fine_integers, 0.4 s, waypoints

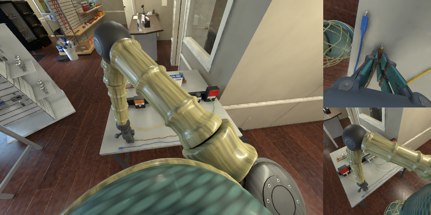R 590 17 18, 0 0 -100, 95 -30 0, 11. Base. Camera 121 -34 842, 61 -29 -74, -43 -90 0
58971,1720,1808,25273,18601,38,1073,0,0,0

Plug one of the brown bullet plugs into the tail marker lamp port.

60030,863,6632,27127,15742,38,0,4,0,-2
